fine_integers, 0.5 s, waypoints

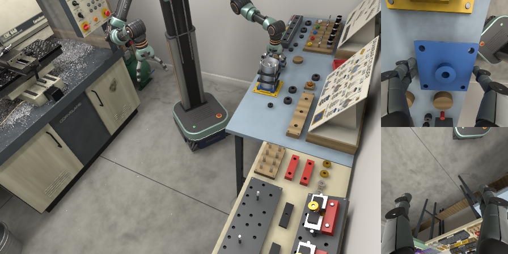R 438 -362 1097, 12 2 -99, 0 100 2, 126, tips 0 -75 146, 12 74 147, -12 74 147. L 492 349 876, 0 0 -100, -81 -59 0, 110, tips 0 64 146, 12 -63 147, -12 -63 147. Base. Camera 1553 -525 1866, -65 17 -74, 41 90 -15
43751,-36181,109721,-21,30251,352,12610,0,-7490,14558,1152,7365,14673,-1151,7365,14673,49185,34879,87588,-27968,14278,77,10983,0,6423,14554,1152,-6261,14699,-1151,-6280,14704,0,0,0

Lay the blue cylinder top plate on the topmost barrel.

43768,-36161,109723,-19,30228,257,12610,0,-7487,14559,1151,7361,14675,-1152,7361,14675,49177,34884,87596,-28003,14290,-45,8313,0,5453,14643,1152,-5242,14737,-1152,-5105,14705,59,-21,-1
